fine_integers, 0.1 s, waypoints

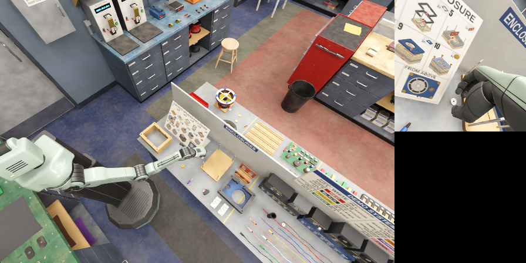R 491 608 944, 1 1 -100, 52 85 1, 31, tips 20 31 149, 30 81 150, 8 81 149, -14 49 80. Base. Camera 725 138 2331, -23 41 -88, 86 52 2
49099,60849,94403,8474,30214,122,3078,1950,3110,14887,3029,8056,14974,826,8141,14942,-1350,4869,7988,0,0,0

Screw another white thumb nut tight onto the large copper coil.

49122,61299,91183,8464,30179,305,3081,1953,3100,14887,3026,8049,14974,823,8133,14941,-1350,4867,7986,3,0,-1
